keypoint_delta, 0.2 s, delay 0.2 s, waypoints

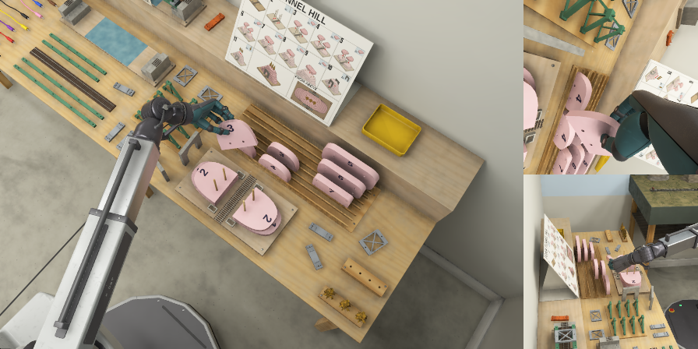R -104 1214 614, 82 45 -36, 18 40 90, 10, tips 15 34 121, 22 58 122, 4 59 123, -12 62 118, -27 56 107. Base. Camera 1386, 0 93 36, 100 0 0

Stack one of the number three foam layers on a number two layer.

R477499475520468516513468495t502513495i499491497m500496498r500499500l500501500 B500500500
